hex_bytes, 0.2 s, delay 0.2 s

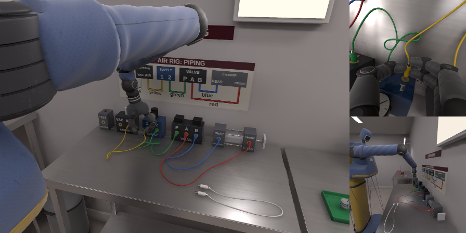R -145 590 1050, 23 97 0, -97 23 12, 3, tips 0 -13 158, 15 12 159, -15 13 160. Base. Camera 636, 1 43 90, 100 -1 0

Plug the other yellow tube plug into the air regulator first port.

7BB7F1803800800800FFF80080E7F9800800800800800800800800800
